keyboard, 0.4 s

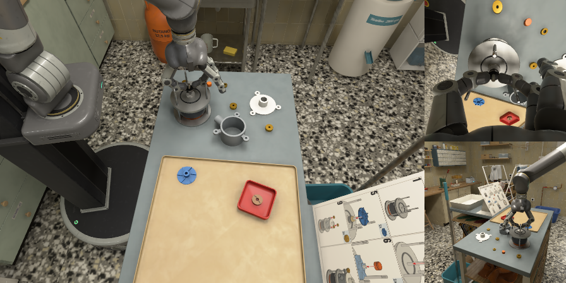R -80 582 565, 0 100 0, 97 0 25, 14, tips 0 -22 159, 30 95 177, 0 15 160, -30 95 176. Camera 1563, -2 85 53, 100 2 0

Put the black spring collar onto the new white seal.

> f15 s1 x14
